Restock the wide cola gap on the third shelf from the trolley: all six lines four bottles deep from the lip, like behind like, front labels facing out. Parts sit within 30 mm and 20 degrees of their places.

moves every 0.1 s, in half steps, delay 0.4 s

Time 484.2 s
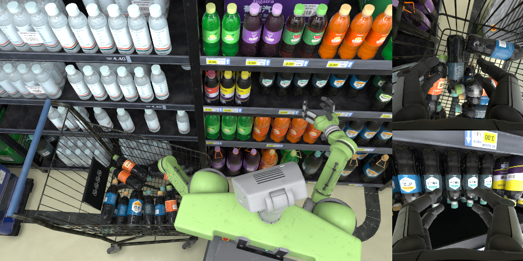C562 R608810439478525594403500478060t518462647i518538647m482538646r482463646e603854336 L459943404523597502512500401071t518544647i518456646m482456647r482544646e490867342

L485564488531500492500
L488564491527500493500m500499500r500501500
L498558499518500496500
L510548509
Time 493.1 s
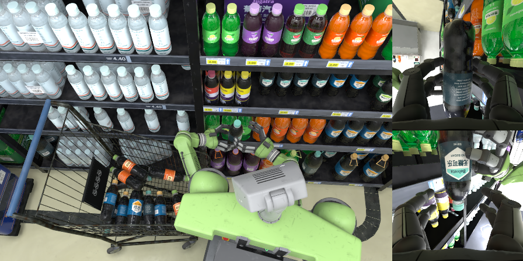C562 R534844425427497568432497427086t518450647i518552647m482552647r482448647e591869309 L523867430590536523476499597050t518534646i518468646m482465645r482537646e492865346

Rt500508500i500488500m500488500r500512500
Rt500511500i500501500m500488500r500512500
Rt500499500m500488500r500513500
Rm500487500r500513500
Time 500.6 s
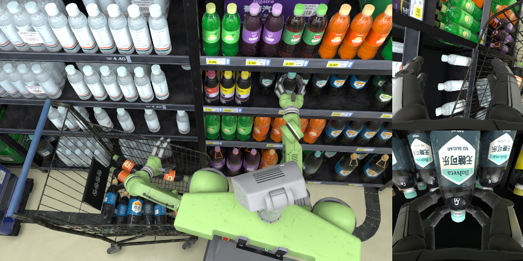C562 R583797462510500599401499510054t518465646i518535646m482520646r482481646e585850345 L445866411545544578511583446126t518574647i518427647m482427646r482573647e488855337

L464512472469458475500
L464514472469456475500
L466514472471458476500
L466514474471456476500
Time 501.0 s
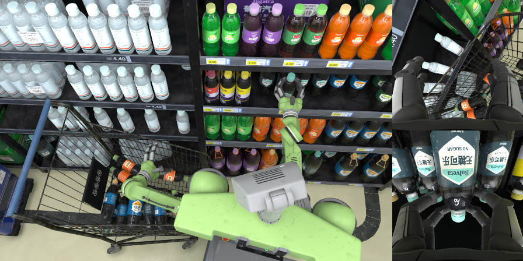C562 R583801462510499599401499510054t518465646i518535646m482520646r482481646e586852342 L437869405533553578544564437126t518574647i518427647m482427646r482573647e488853336

L466514472471456476500
L466514472473456476500
L466514472473454476500
L468514473473454478500
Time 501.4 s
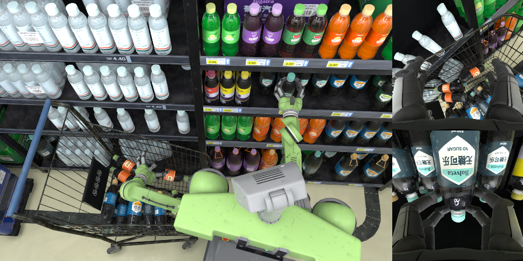C562 R583801462510499599401499510054t518465646i518535646m482520646r482481646e586852342 L428873399519566572576537446126t518574647i518427647m482427646r482573647e488850336

Ri500449474m500457475 L472512474476458481500
L475510477481462485500
L482506481485470488500
L489502487490478491500
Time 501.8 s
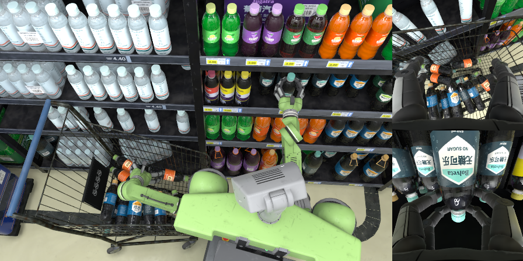C562 R583801462510499599401499510054t518465646i518535646m482520646r482481646e586852342 L420877393509577563594513470126t518574647i518427647m482427646r482573647e486848336

L494500492495488496500
L497500495496496499500
hold
L501498498500500500500
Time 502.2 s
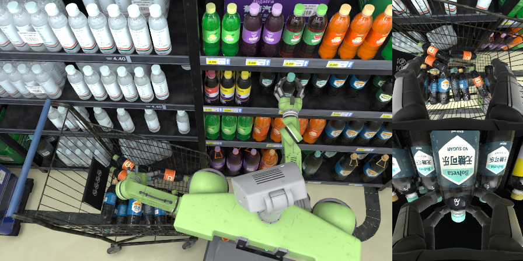C562 R583801462510499599401499510054t518465646i518535646m482520646r482481646e586852342 L416879389505583555599501489126t518574647i518427647m482427646r482573647e485846337

hold
hold
R503498497500500500500r500541477
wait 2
R501498496 L503498497
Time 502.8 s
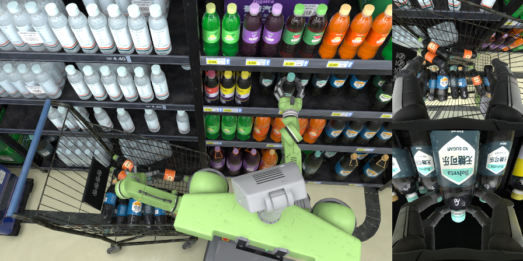C562 R583801462510499599401499510054t518465646i518535646m482520646r482481646e586852342 L415879389504584554600500493126t518574647i518427647m482427646r482573647e485846337

R501496496
hold
hold
hold
hold
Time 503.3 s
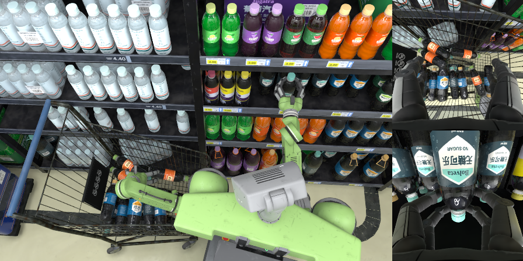C562 R583801462510499599401499510054t518465646i518535646m482520646r482481646e586852342 L415879389504584554600500493126t518574647i518427647m482427646r482573647e485846337

R502498494t500522494i500468490m500474489r500525490 L489510495499500498500t500495500i500505500m500506500r500495500
Rt500502500i500497500m500497500r500503500 L477526492497500495500t500490500i500511500m500511500r500489500
R501498496t500499500i500501500m500501500r500499500 L466548489493500494500t500489500i500511500m500512500r500488500
Rt500499500i500501500 L463568490488498492500t500491500i500511500m500512500r500489500
Rt500499500i500501500m500500499r500499499 L473588493478494496500t500494500i500511500m500512500r500489500
Rt500498500i500501500m500501500r500499500 L485604494471490500500t500495499i500511500m500512500r500489500
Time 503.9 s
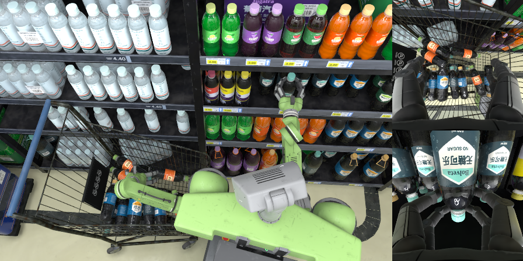C562 R584801462510499599401499510055t518465646i518535646m482520646r482480646e586852342 L414881388505585553600499493123t518570647i518430647m482431647r482570647e484846337

Rt500495500i500504500m500509500r500491500 L494612492470488502500t500494499i500511500m500512500r500489500
R504500495m500515500r500486500 L497614489472488503500t500493500i500510500m500505500r500490500
R500500477498500499500t500498500i500501500r500487500 L500614484474490503500t500492500i500504500m500505500r500495500
R495500457t500501500i500498500m500507500 L501610482474492505500t500491500i500504500r500497500
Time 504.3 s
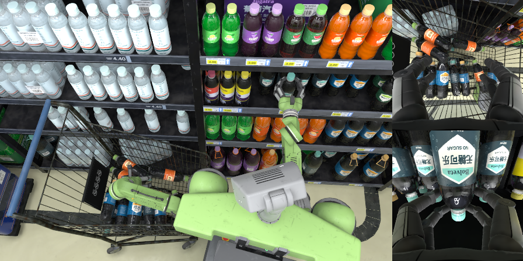C562 R583801462510499599401499510061t518462646i518538647m482523646r482478646e586852342 L407897387508590543600493496097t518558647i518445647m482447647r482555647e476848339

R496498437t500503500i500496500 L503598482477492508500t500499500i500506500m500506500r500494500
R510496426498498499500t500504500 L505584483481492509500t500488499i500525496m500524496r500476496
R548510430488486499500 L506562485488494507500t500498500i500500499m500499500r500500499
R584526442475472499500 L505542491492496506500t500496500i500499500m500499500r500501500
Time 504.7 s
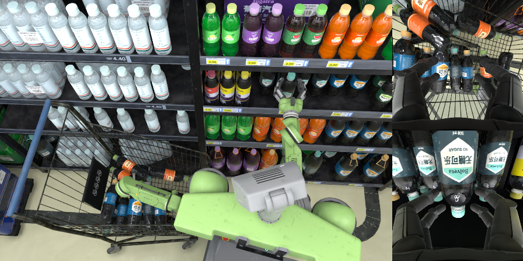C562 R583801459510500600400499510067t518458646i518541647m482536646r482465646e586853341 L406921384505597525600494504078t518549647i518455647m482455647r482545647e475854341

R601534455471464498500 L504520495t500502500i500488501m500488501r500512501
R596532468472464497500 L503508497
R574524479478470498500
R550514485485478500500
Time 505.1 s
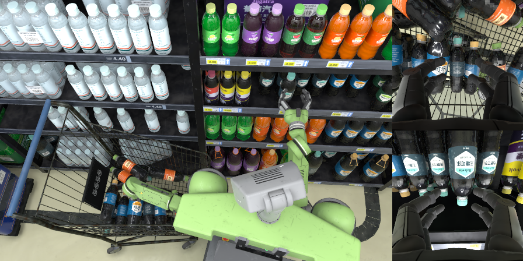C562 R591804444500509600400500500060t518462646i518538647m482537647r482463646e591855329 L406939381500599513600499510062t518542647i518464646m482463646r482536646e476859343

R525506490492488500500
R510500494
R501500496
hold
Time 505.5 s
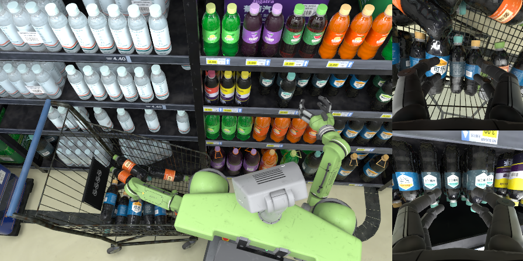C562 R607810439479524595402500479060t518462646i518538647m482537647r482463646e600850331 L407940380499599512599500510069t518543646i518458646m482457646r482542646e476860343

hold
hold
L501510488498500499500t500495500i500505500m500505500r500495500
L503522474494500498500
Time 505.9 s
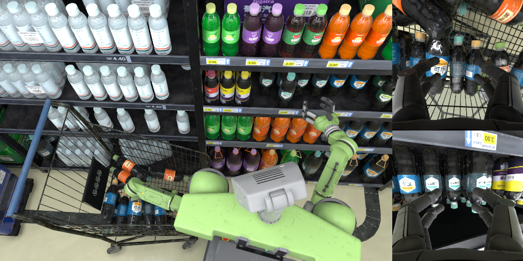C562 R608810439478526594403500477060t518462646i518538647m482537647r482463646e601850331 L407940380499599512599500510069t518543646i518458646m482457646r482543646e476860343

L505536460492500500500t500495500i500505500m500505500r500495500
L503546451492500500500t500499500i500501500m500501500r500499500
L505552445490500499500t500490498i500514498m500514498r500486498
L505552443490500499500t500498500i500502500m500502500r500498500
L505548452490500499500t500492499i500510499m500511499r500490499
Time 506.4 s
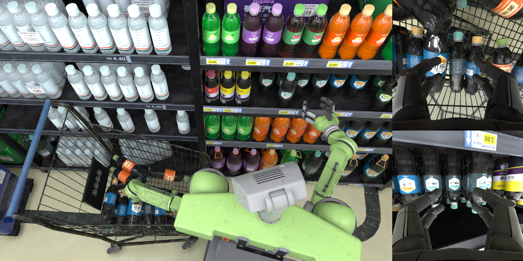C562 R608810439478526594403500477060t518462646i518538647m482537647r482463646e601850331 L407943377499600510599500510061t518539647i518461646m482461646r482539646e476860342

L505544460492500500500t500503501i500496501m500496501r500504501
L502538476
L501536488498500501500
L499532496
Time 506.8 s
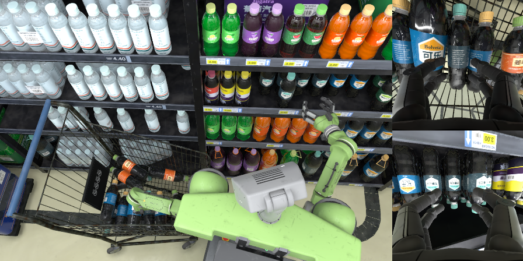C562 R608810439478526594403500477060t518462646i518538647m482537647r482463646e601850331 L408954366500600503599500510048t518533646i518468646m482468646r482532646e475862341

L502528499
L502518501
L502516501i500494501
Li500493501
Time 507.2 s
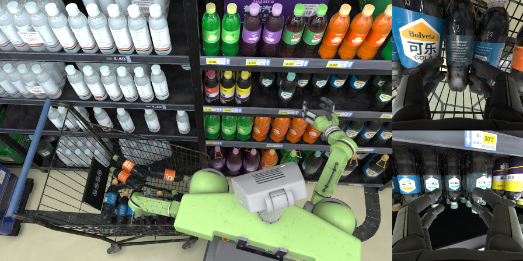C562 R608810439478526594403500477060t518462646i518538647m482537647r482463646e601850331 L408963361500600499599500510052t518535647i518467646m482465647r482534646e473864341

hold
L500514500t500502500i500489501m500498500r500503500
L500520500499500489500t500508500i500482501m500492500r500508500
L499526502497500487500t500511500i500476500m500489500r500511500
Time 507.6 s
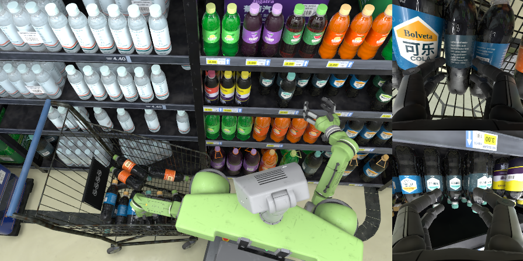C562 R609810439478525594403500477060t518462646i518538647m482537647r482463646e601850331 L408964361497600500599503510049t518535647i518469646m482465647r482535646e473864341

L501522502t500508500i500473500
L504520501t500507500i500472499r500506500
L502516501i500474499r500504500
L504516501t501504500i500476498r500503500
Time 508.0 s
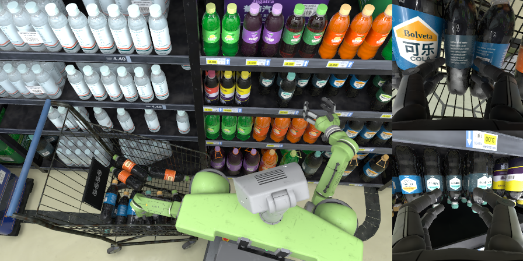C562 R609810438478525594403500477060t518462646i518538647m482537647r482463646e601850331 L408964361498600500599502510055t518539647i518468646m482460647r482539646e473864341

L508514500i500477498r500503500
L508514500i500478498
L506512500
L506510502t500502500i500483499
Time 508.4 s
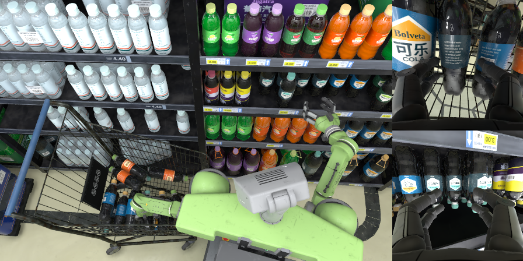C562 R608810439478525594403500477060t518462646i518538647m482537647r482463646e601850331 L409965362499600500600501510072t518546646i518457646m482454647r482546646e473864341

L506512502i500485498m500501500
L504512501t499497500i500502500m500507500r500494500
L502512501t499493500i500511500m500511500r500490500
L502512501i500512500
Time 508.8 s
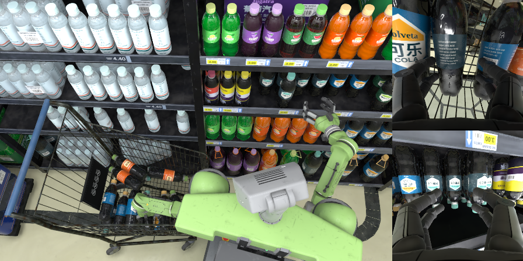C562 R608810439478525594403500477060t518462646i518538647m482537647r482463646e601850331 L411966362500600499600500510081t519547646i518450646m482453646r482547646e474865341

Lt500502500i500502500m500498501r500504500
L502502501501500496500r500507500
hold
Lm500498500r500504500
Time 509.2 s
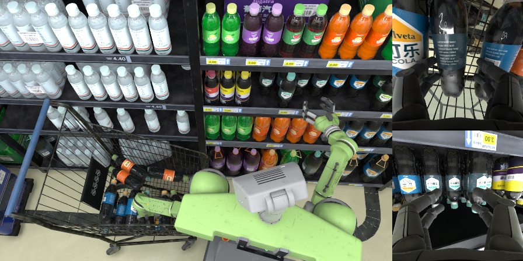C562 R608810439478526594403500477060t518462646i518538647m482537647r482463646e601850331 L412968362501600499599499510069t518541646i518456647m482460646r482539646e473865342

L501498498i500497500
Lr500503500
L501504498
L501510498
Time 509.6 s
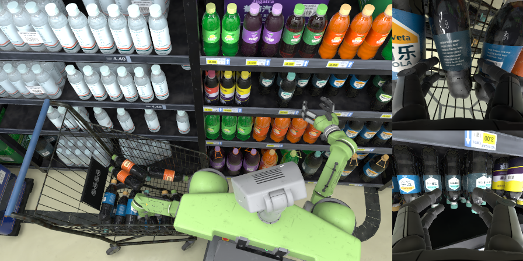C562 R608810439478526594403500477060t518462646i518538647m482537647r482463646e601850331 L412968362503600499599497510073t518545647i518456647m482454647r482545647e472864342

L501514498i500497499
L501514498i500496499
L500514500t500501500
L500514500i500494500
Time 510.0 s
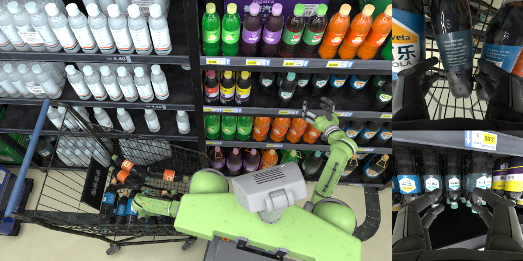C562 R608810439478526594403500477060t518462646i518538647m482537647r482463646e601850331 L412968362503600499599497510074t518545647i518455647m482454647r482546647e472864342

L500510500r500503500
Li500493500
Li500493500
Li500493500
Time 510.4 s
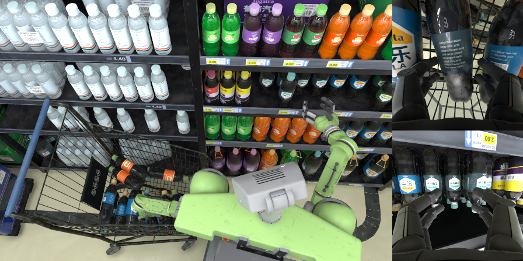C562 R608810439478526594403500477060t518462646i518538647m482537647r482463646e601850331 L412971362503600499599498510073t518546647i518457646m482454647r482546647e471865342

Li500493499
Li500493499r500501500
Lt500499500i500495499m500501500
Lt500493500i500498500m500506500r500494500
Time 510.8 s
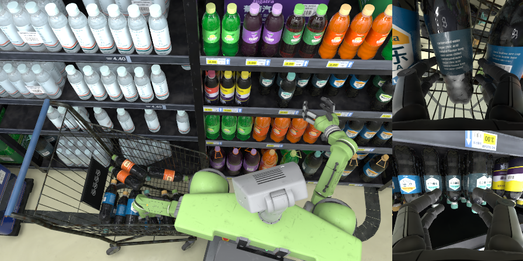C562 R608810439478526594403500477060t518462646i518538647m482537647r482463646e601850331 L412972362503600499599497510074t518546647i518456647m482454647r482547647e471865342

Lt500488500i500499500m500511500r500488500
Lt500488500i500499500m500512500r500488500
Lt500488500i500499500m500512500r500488500
Lm500500499r500501500
Lt500491498i500517498m500516497r500485498
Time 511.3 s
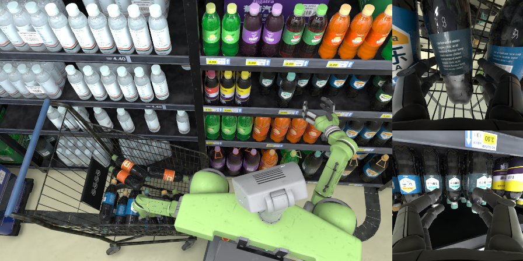C562 R608810439478526594403500477060t518462646i518538647m482537647r482463646e601850331 L413972362503600499599498510070t518542647i518456647m482457647r482545647e471865342

Lt500478493i500538491m500537488r500465490
Lt500465485i500554480m500552476r500448478
Lt500464485i500553480m500551476r500447477
Lr500448477
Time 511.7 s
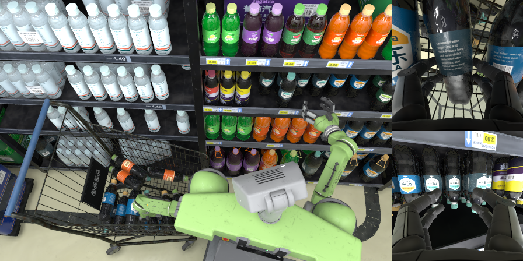C562 R608810439478526594403500477060t518462646i518538647m482537647r482463646e601850331 L413972362503600499599497510061t518533647i518456647m482462647r482540647e471865342

hold
Li500552479m500551476
hold
hold
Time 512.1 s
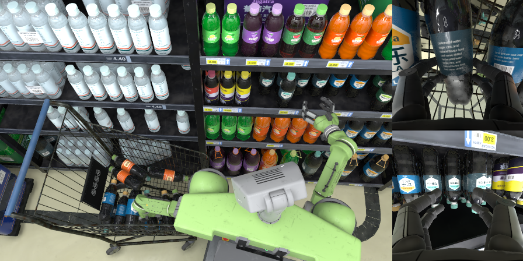C562 R608810439478526594403500477060t518462646i518538647m482537647r482463646e601850331 L412972362503600499599497510057t518532646i518459646m482464646r482537646e470865343

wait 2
L498488499
L498472499
L498456499
L501444498
L501430498
L498416499
L498408499
